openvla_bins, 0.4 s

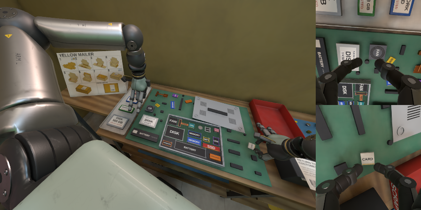R 469 195 493, 12 34 93, 44 -86 25, 18, tips 0 -19 144, 23 102 129, 0 17 146, -23 101 130. L -87 -36 596, 0 67 74, 32 -70 64, 21, tips 0 20 145, 23 -102 130, 0 -18 146, -23 -102 130. Base. Head 30 48. Camera 552, 0 -67 -74

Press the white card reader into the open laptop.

129 133 141 128 128 128 37 128 128 128 128 128 128 128 128 128 128 128 128 128 128 128 128 128 128 41 128 128 128 128 128 128 128 128 128 128 128 128 128 128 128 128 128
